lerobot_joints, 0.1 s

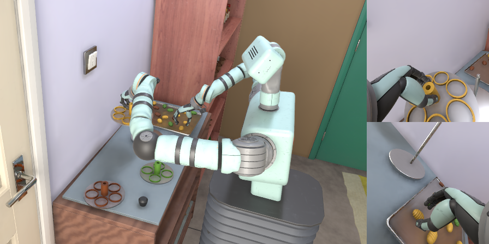R joints 31 99 -50 128 52 -45 78, 417 -362 52, 0 0 -100, 100 7 0, 35, tips 12 16 104, 18 63 106, 3 64 105. L joints 88 28 -54 86 82 -85 95, 574 -83 238, -7 -39 -92, -99 16 1, 19, tips 12 -22 104, 18 -52 105, 3 -54 105. Torso joints 223. Base. Camera 94 1142 948, 18 -85 -50, -95 -27 12
{"right_j1.pos": 30.8, "right_j2.pos": 98.6, "right_j3.pos": -49.9, "right_j4.pos": 128.1, "right_j5.pos": 52.2, "right_j6.pos": -44.9, "right_j7.pos": 77.7, "right_grip.pos": 44, "right_thumb_x.pos": 12.3, "right_thumb_y.pos": 15.5, "right_thumb_z.pos": 104.4, "right_index_x.pos": 17.7, "right_index_y.pos": 63.2, "right_index_z.pos": 105.6, "right_middle_x.pos": 3.5, "right_middle_y.pos": 63.7, "right_middle_z.pos": 105.5, "left_j1.pos": 87.5, "left_j2.pos": 28.1, "left_j3.pos": -53.5, "left_j4.pos": 85.6, "left_j5.pos": 81.5, "left_j6.pos": -84.7, "left_j7.pos": 95.2, "left_grip.pos": 23, "left_thumb_x.pos": 11.8, "left_thumb_y.pos": -21.8, "left_thumb_z.pos": 104.3, "left_index_x.pos": 18.0, "left_index_y.pos": -52.3, "left_index_z.pos": 105.4, "left_middle_x.pos": 3.1, "left_middle_y.pos": -53.7, "left_middle_z.pos": 105.0, "t1.pos": 223.1, "forward.pos": 0.0, "left.pos": 0.0, "turn_left.pos": 0.0}

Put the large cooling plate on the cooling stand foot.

{"right_j1.pos": 30.7, "right_j2.pos": 98.6, "right_j3.pos": -49.9, "right_j4.pos": 128.1, "right_j5.pos": 52.1, "right_j6.pos": -44.9, "right_j7.pos": 77.7, "right_grip.pos": 44, "right_thumb_x.pos": 12.5, "right_thumb_y.pos": 15.3, "right_thumb_z.pos": 104.5, "right_index_x.pos": 17.7, "right_index_y.pos": 63.7, "right_index_z.pos": 105.7, "right_middle_x.pos": 3.5, "right_middle_y.pos": 63.0, "right_middle_z.pos": 105.4, "left_j1.pos": 92.4, "left_j2.pos": 22.9, "left_j3.pos": -53.3, "left_j4.pos": 80.1, "left_j5.pos": 84.0, "left_j6.pos": -85.5, "left_j7.pos": 93.6, "left_grip.pos": 5, "left_thumb_x.pos": 15.7, "left_thumb_y.pos": -38.8, "left_thumb_z.pos": 99.3, "left_index_x.pos": 17.1, "left_index_y.pos": -40.4, "left_index_z.pos": 101.4, "left_middle_x.pos": 3.4, "left_middle_y.pos": -48.0, "left_middle_z.pos": 102.9, "t1.pos": 223.2, "forward.pos": 0.0, "left.pos": -0.1, "turn_left.pos": 0.0}
